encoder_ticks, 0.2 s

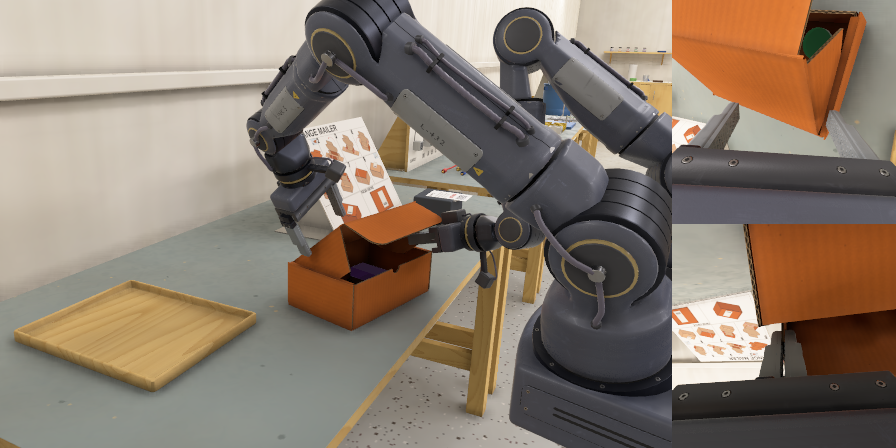R joints -23 60 -8 133 24 -82 -6, 490 -106 108, 95 -3 -31, 5 100 4, 2. L joints 9 48 19 77 -5 55 8, 567 86 153, 0 -51 -86, -1 86 -51, 96. Torso joints 514. Base. Camera -93 817 462, 62 -73 -29, -75 -66 2
1782,2736,1959,3557,2326,1110,1975,2,2148,2595,2268,2928,1992,2677,2135,96,514,0,0,2048

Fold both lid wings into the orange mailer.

1782,2731,1960,3554,2335,1129,1967,0,2147,2604,2268,2925,1990,2673,2133,96,513,0,0,2048
